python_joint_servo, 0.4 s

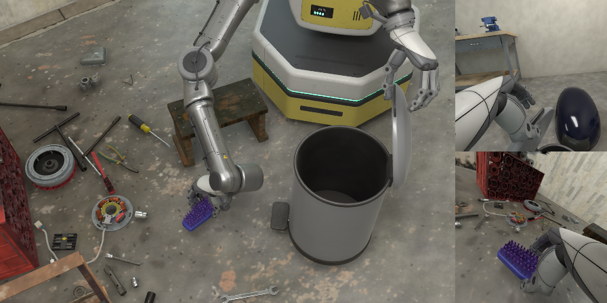R joints 67 32 -72 53 -132 103 -32, 701 -283 88, 17 -11 -98, -35 -94 5, 48, tips 13 16 134, 25 81 136, 7 79 135, -11 75 131. L joints 127 62 -92 100 -105 96 -52, 634 177 610, 51 -11 -85, -46 -87 -16, 43, tips 14 -21 134, 25 -80 136, 6 -80 135, -11 -81 131. Torso joints 11. Camera 1463 49 1510, -56 -18 -81, -24 97 -5
right.servo_j([1.168, 0.564, -1.249, 0.930, -2.302, 1.799, -0.564])
right.gripper.move(0.048)
right.move_thumb(0.013, 0.016, 0.134)
right.move_index(0.025, 0.081, 0.136)
right.move_middle(0.007, 0.079, 0.135)
right.move_ring(-0.011, 0.075, 0.131)
left.servo_j([2.218, 1.075, -1.597, 1.749, -1.830, 1.679, -0.911])
left.gripper.move(0.043)
left.move_thumb(0.014, -0.021, 0.134)
left.move_index(0.025, -0.080, 0.136)
left.move_middle(0.006, -0.080, 0.135)
left.move_ring(-0.011, -0.081, 0.131)
torso.move(0.011)

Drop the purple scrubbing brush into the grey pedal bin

right.servo_j([1.182, 0.593, -1.254, 1.013, -2.301, 1.809, -0.545])
right.gripper.move(0.033)
right.move_thumb(0.014, 0.032, 0.132)
right.move_index(0.024, 0.072, 0.133)
right.move_middle(0.006, 0.073, 0.134)
left.servo_j([2.218, 1.070, -1.596, 1.753, -1.828, 1.682, -0.903])
left.gripper.move(0.033)
left.move_thumb(0.015, -0.026, 0.134)
left.move_index(0.025, -0.075, 0.136)
left.move_middle(0.006, -0.075, 0.135)
left.move_ring(-0.011, -0.076, 0.131)
